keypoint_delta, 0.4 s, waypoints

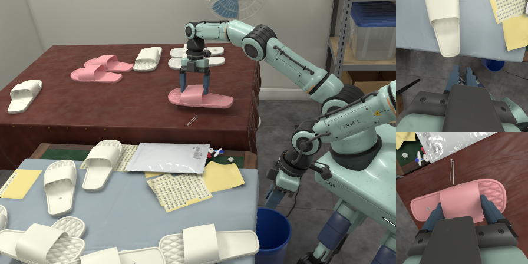R -74 733 1312, -10 95 -28, -93 0 36, 84. L 132 740 712, -34 94 8, 22 0 98, 18. Camera 869, -5 58 81, 100 8 0

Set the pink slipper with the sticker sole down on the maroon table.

R501527515489501505508499500 L500500500
